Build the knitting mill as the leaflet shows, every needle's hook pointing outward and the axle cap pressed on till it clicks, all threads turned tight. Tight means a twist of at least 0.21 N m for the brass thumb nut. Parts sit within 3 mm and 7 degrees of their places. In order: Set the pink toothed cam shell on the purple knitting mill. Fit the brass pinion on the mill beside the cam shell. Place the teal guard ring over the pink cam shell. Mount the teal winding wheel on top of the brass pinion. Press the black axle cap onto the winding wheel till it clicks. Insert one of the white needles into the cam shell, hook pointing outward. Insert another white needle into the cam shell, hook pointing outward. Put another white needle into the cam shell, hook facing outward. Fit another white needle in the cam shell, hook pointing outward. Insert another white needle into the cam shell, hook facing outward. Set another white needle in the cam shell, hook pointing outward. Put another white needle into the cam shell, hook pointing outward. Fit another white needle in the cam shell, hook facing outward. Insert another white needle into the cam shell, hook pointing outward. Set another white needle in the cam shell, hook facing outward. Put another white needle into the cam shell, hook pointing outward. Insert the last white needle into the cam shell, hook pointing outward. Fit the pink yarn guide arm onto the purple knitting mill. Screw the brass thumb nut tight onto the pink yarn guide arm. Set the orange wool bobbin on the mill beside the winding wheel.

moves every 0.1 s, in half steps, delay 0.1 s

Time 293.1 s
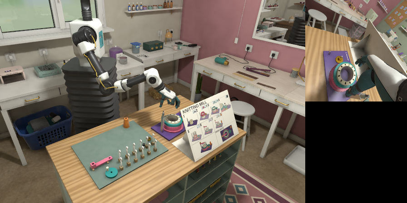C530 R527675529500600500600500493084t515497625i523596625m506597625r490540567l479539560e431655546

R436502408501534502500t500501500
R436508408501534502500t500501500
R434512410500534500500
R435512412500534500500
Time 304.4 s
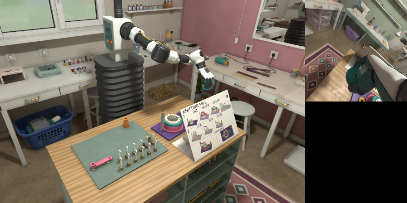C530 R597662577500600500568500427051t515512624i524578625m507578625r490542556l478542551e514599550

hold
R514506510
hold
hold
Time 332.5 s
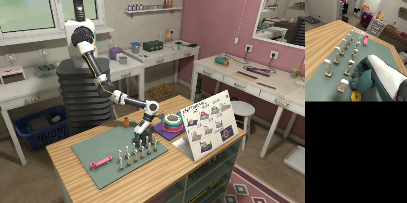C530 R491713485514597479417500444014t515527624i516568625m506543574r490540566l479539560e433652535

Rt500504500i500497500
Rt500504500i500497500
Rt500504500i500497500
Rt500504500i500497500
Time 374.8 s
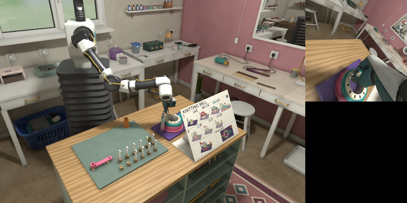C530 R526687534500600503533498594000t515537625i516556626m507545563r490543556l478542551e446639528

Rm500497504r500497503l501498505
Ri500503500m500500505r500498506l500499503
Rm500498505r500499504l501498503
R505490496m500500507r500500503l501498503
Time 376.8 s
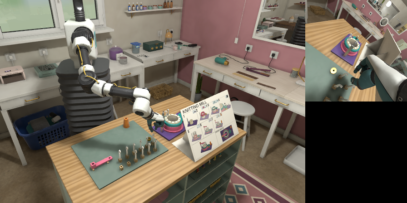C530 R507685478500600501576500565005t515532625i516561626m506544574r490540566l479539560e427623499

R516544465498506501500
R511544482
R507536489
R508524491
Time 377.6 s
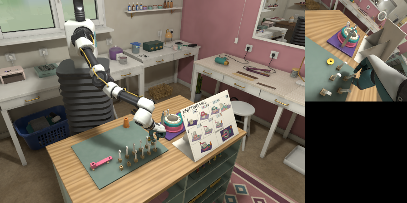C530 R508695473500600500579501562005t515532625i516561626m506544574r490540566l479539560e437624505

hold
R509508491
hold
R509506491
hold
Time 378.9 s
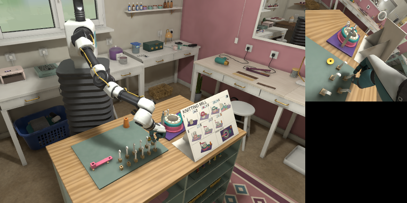C530 R508695473500600499579501562000t515536625i516557626m506544574r490540566l479539560e438624506

hold
Rt500505498i501494498m500500499l500500499
Rt501509496i502491496m501500497r500500497l500500497
Rt501510496i501491496l501500497
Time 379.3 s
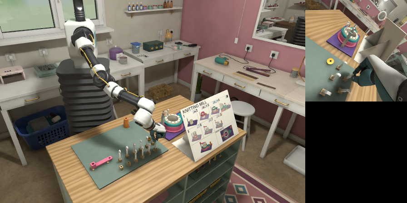C530 R508695473500600499579501562000t515538625i517554626m506544574r490540566l478539559e438624506

Rt501511497i501490497m500500497r500500497
R509492491m500500497r500500497l501501498
R508470491t501510497m500500497l501500498
R518456496500512500500m500500497r500500497l500500498
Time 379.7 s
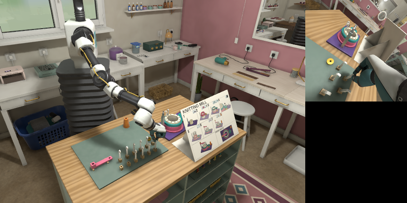C530 R509693473500600500579500562000t515539625i516554626m506544570r490540562l479540556e435624504

R536454513500530500500m500500497r500500497l500500498
R549462528500544500500
R552474537502552499500i502489496m500500497r500501498l500501498
R553478539502556499500
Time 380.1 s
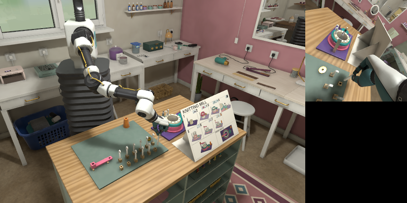C530 R515683477499600499591501541000t515539625i516554626m506544566r490540559l479540554e425626500

R549482540501556497500
R543484540501556497500t502510497m500501498r499501499l500501498
R537486542501556497500
R533486542499556498500
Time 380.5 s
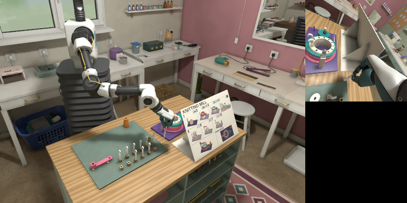C530 R523680486500600500600500506000t515539625i516554626m506544564r490541557l479541552e424631503

R530488545499556498500r500501499
R524488547500556500500
R518488547498556501500
R514490548498556501500
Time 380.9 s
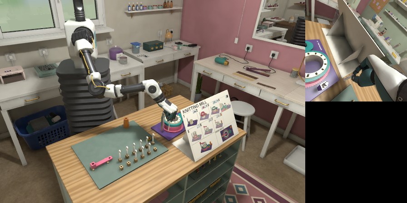C530 R529676496501600500594499465000t515539625i516554626m506545563r490542556l478542551e428641514

R509492552498556501500
R505494553498556501500
R501494554498556501500
R495496554500556500500
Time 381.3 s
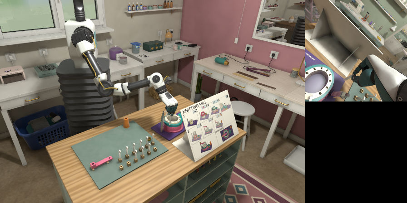C530 R530673508502600498572497430000t515539625i516554626m506545563r490542556l478542551e436649532

R491498556501554502500
R490500552499550503500
R489504548499544503500
R488510540499536503500
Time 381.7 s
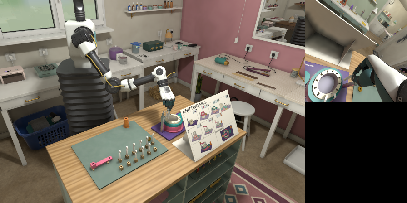C530 R528672521502600497535496406000t515539625i516554626m506545563r490542556l478542551e444651552

R490514533501530502500
R494520521501520502500
R498524507
R502522499501502502500
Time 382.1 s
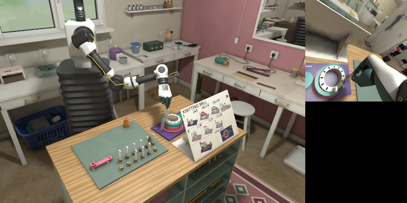C530 R525675528501600496516496401000t515539625i516554626m506545563r490542556l478542551e445651558

hold
R504504499
hold
hold
hold
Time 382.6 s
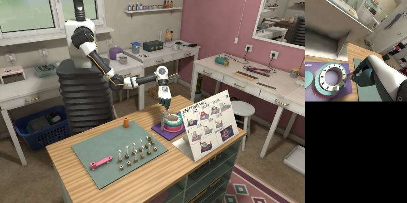C530 R525677528500600496516496401000t515539625i516554626m506545563r490542556l478542551e445651558

hold
R503500501
R501500502
hold
Rt503510497i501491497r500501499
hold
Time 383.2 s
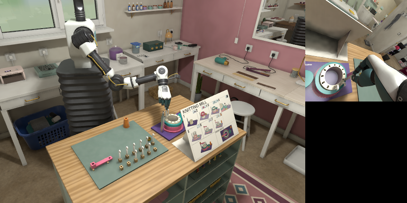C530 R525676528500600496516496401000t515539625i516554626m506545563r490542556l478542551e445651559

hold
hold
hold
hold
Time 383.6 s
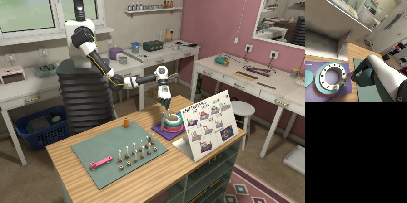C530 R525676528500600496516496401000t516539625i516554626m506545563r490543556l478542551e445651559

R505502496500496500500
R505502496500494500500
R505502496500492500500
R505502496500492500500
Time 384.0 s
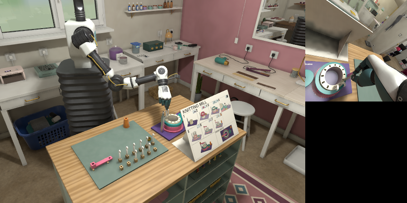C530 R525676528500600496519496402000t516539625i516554626m506545563r490543556l478542551e444652558

hold
hold
R504504499
hold
R504502499t501510497
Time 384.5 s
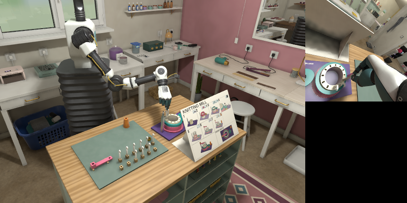C530 R525676528501600496522496402000t516539625i516554626m506545563r490543556l478542551e444652558

hold
hold
hold
R504502499500498500500
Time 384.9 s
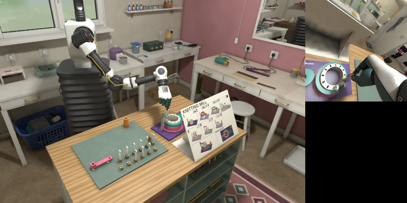C530 R525676528501600496522496402000t516539625i516554626m506545563r490543556l478542551e444652558

R503504497
R503504497500496500500
R503504497500496500500
R504506499
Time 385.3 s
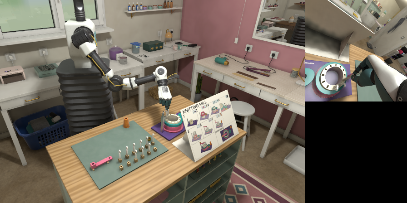C530 R525677527501600496524496403000t516539625i516554626m506545563r490543556l478542551e443652558

R504506499500498500500
R502508499
R502508499
R504510499
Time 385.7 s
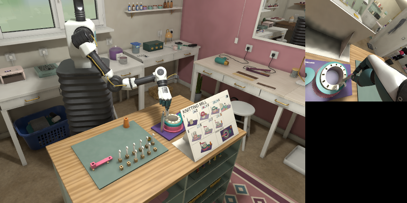C530 R525678528501600496525496403000t516539625i516554626m506545563r490543556l478542551e443653557

R504510499
R502512499498500501500t500510496i502489496
R503512501496500499500
R503512501496500499500
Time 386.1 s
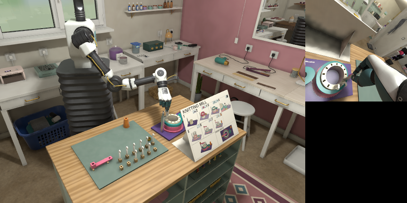C530 R525680528501600494525494403000t515539624i516554626m506545563r490543556l478542551e442653558

R503512501496500499500
R501514502
R503512501497500499500
R503512501497500499500
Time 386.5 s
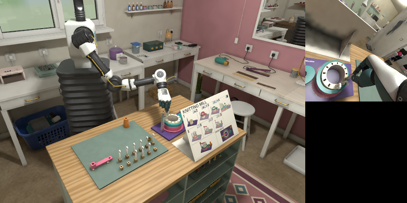C530 R525682528502600492525492403000t515539624i516554626m506545563r490543556l478542551e441654560

R502512499
R504512499
R504512499
R504514499
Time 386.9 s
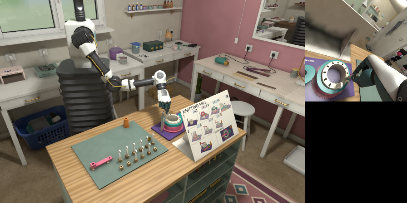C530 R525684529502600491525491404000t515539624i516554626m506545563r490543556l478542551e440654560

R504514499
R504514499
R501512497
R501510497
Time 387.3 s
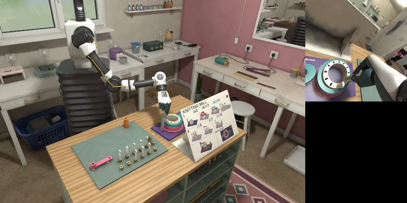C530 R525686529502600491525491404000t515539624i516554626m506545563r490543556l478542551e440655560

hold
R504504499
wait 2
Rt501505499i501495499
Rt500499500i500499500
Rt500498500i500502500
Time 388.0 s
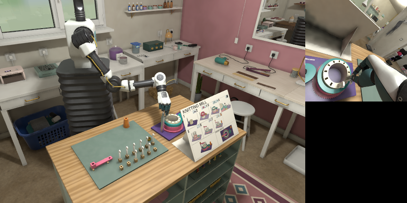C530 R525687529502600491525491404000t515539624i516555626m506545563r490543556l478542551e440655560

Rt500496500i500504499
Rt500493500i499508499m500500502r500499502l500499501
Rm500501504r500498506l500498505
Rt500497500i499503500m500499504r500499504l500499504
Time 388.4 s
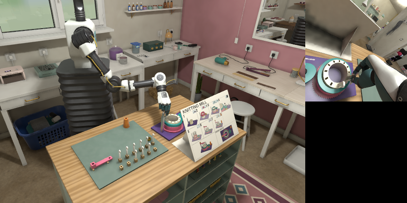C530 R525687529502600491525491404002t515535624i516558626m506545563r490542556l478541551e440655560

Rm500498507r500499503l501498504
R504490499t500498500r500499505l501499504
R504466499m500501504l501499504
R507452483500490500500m500500502r500500504
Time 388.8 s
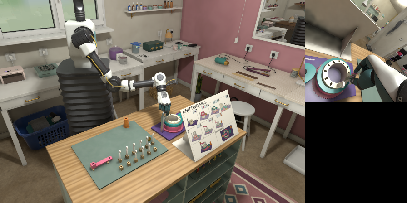C530 R525685529502600491525491404005t515532624i515562626m507543571r490540563l479539557e440654560

R511454458503472501500m500500502
R513464437503456501500
R511478427503448501500t500501500m500500502
R508488422503444501500
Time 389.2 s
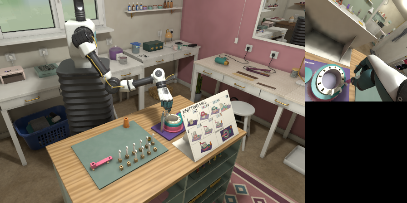C530 R527676521503600493542492410006t515532624i515562626m507544573r490540566l479539559e439654551

R504494425503444501500
R499496429503444501500
R496498430503442501500
R491502434503442501500
